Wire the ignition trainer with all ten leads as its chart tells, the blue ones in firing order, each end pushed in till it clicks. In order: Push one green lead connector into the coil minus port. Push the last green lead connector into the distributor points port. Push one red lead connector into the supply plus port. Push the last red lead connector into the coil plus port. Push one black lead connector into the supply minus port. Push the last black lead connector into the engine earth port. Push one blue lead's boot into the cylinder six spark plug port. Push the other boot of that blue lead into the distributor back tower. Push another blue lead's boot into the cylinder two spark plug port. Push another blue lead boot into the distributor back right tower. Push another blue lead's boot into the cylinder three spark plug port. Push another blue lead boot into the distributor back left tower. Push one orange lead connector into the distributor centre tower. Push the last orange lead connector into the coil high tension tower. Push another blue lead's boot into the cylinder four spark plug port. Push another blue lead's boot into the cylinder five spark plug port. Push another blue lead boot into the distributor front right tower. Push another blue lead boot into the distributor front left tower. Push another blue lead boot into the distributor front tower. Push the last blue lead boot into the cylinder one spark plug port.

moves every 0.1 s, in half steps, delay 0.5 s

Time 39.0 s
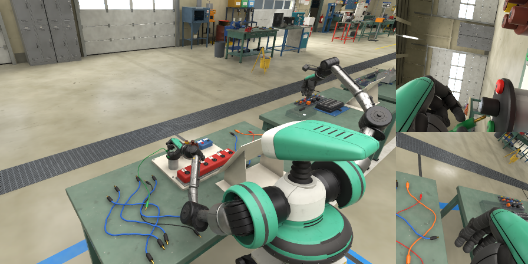C529 R651616568500600500495500600027t515526624i521568626m504568625r488569622l472571609e682607475 L464695542420558516514544411001t514467608i519446609m506456564r490457557l478459552e503698429

L497496501480496510500
L499496502474496512500
L499498502474496512500
L499498502474496512500
L499498502474494512500
L498498504475494510500
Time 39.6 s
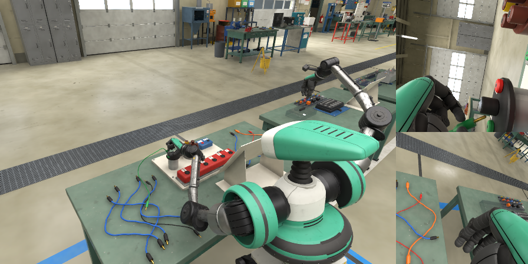C529 R651616568500600500495500600027t515526624i521568626m504568625r488569622l472571609e682607475 L463694541419557512514539409002t514467608i519446609m506455563r490457556l478459552e504696431

L498498504478496509500
L499498502486498507500
hold
L499500497
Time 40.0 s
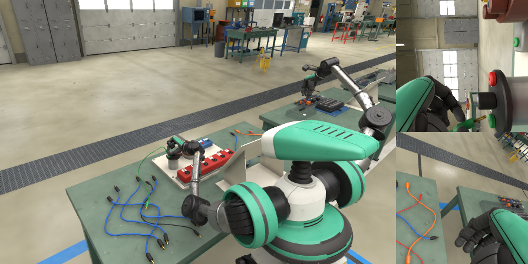C529 R651616568500600500495500600027t515526624i521568626m504568625r488569622l472571609e682607475 L462694541413550499515523404002t514467608i519446609m506455563r490457556l478459552e505692436

hold
hold
L500502500
L500504500
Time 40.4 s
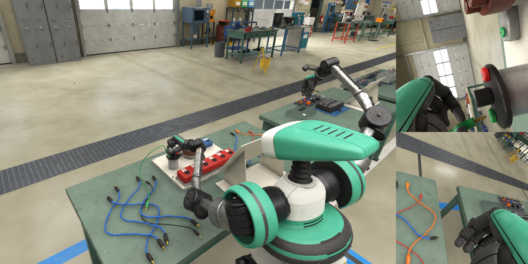C529 R651616568500600500495500600027t515526624i521568626m504568625r488569622l472571609e682607475 L462693542411544490517511402002t514467608i519446609m506455563r490457556l478459552e506689439

L500506500
L501506498
L501508498
L500508500
